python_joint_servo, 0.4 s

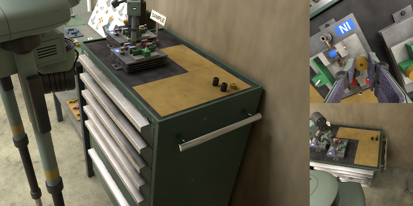R joints -69 106 58 110 62 112 167, 605 74 99, 0 0 -100, 62 79 0, 23. Torso joints 617. Base. Camera -111 -817 545, 57 60 -56, 74 -67 5
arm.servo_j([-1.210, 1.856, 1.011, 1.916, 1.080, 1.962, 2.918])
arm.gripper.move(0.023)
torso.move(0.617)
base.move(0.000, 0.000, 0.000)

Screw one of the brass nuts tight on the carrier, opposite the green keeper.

arm.servo_j([-1.233, 1.895, 1.034, 1.914, 1.057, 1.926, 2.780])
arm.gripper.move(0.038)
torso.move(0.618)
